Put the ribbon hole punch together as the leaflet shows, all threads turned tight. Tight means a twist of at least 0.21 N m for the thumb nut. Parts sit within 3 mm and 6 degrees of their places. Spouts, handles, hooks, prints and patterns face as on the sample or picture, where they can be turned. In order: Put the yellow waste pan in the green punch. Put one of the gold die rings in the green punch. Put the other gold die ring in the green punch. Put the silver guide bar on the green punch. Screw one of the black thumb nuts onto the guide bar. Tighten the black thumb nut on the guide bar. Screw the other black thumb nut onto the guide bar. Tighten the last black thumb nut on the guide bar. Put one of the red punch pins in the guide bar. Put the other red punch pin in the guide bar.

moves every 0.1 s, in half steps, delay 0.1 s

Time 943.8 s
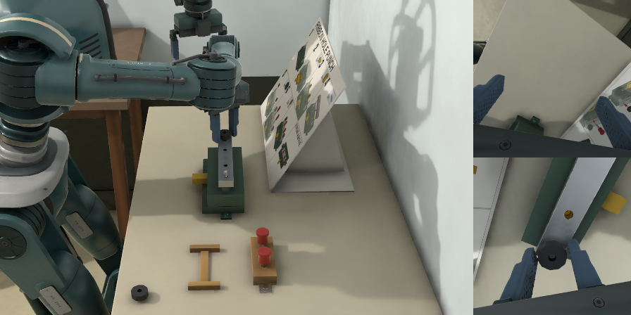C531 R493692596500600499429499429038e488622524 L476668652500600500593500538109e417611699

R502500499500388500500
R500500500500390500500
R498500501501390502500
R500500500498390501500
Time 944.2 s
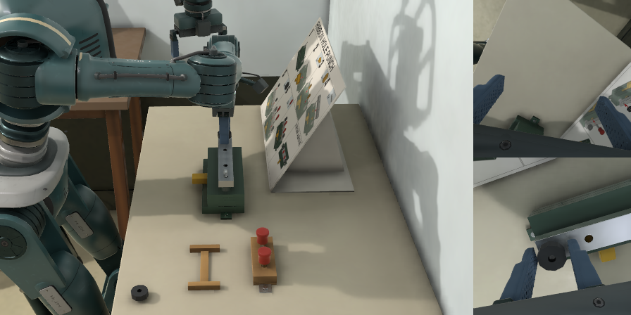C531 R493692596500600499516499401038e488620524 L476668652500600500593500538109e417611699

R502500499500390500500
R500500500500408500500
R500500500500450500500
hold
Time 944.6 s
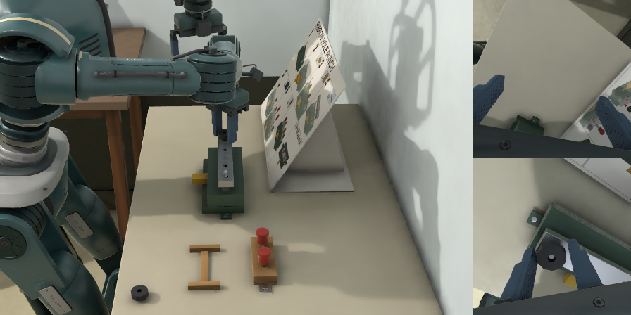C531 R493692596500600499577500437038e488620524 L476668652500600500593500538109e417611699

hold
R500500500500500500487
hold
hold
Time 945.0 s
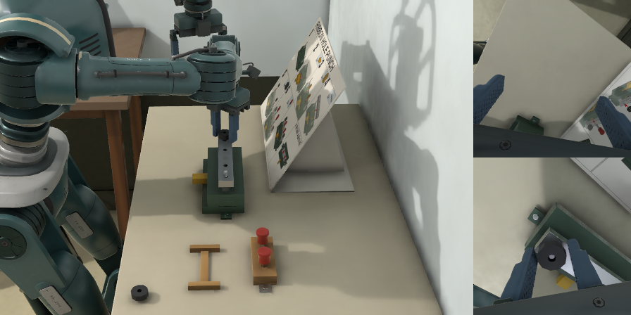C531 R493692596500600500579500439033e488620524 L476668652500600500593500538109e417611699

hold
R502500499500518500500
R502500499500560500493
R502500499500596500504
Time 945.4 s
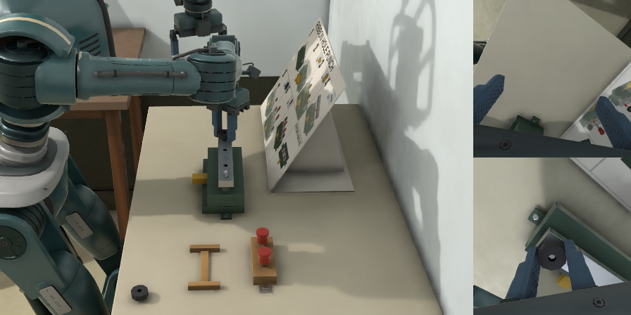C531 R493692596500600500571500430030e488620524 L476668652500600500593500538109e417611699

R502500499500610500500
R500500500500610500500
R500500500500610500500
R500500500500610500500
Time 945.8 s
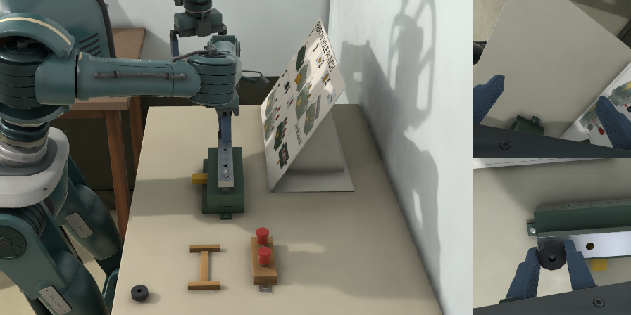C531 R493692596500600499498499400030e488621524 L476668652500600500593500538109e417611699

R500500500500610500500
R500500500500612500500
R500500500500612500500
R500500500500610500500
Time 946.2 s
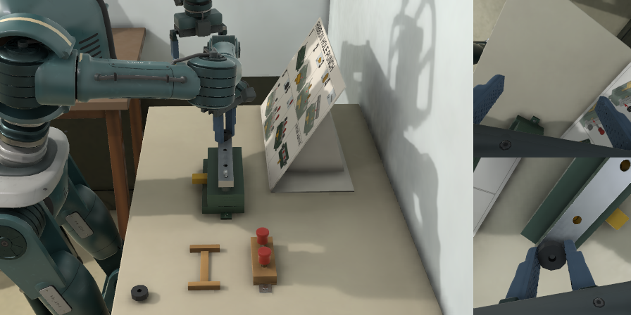C531 R493692596500600499424499435030e488622523 L476668652500600500593500538109e417611699

R500500500500610500500
R501500502500610500500
R501500502500610500500
R501500502500610500500
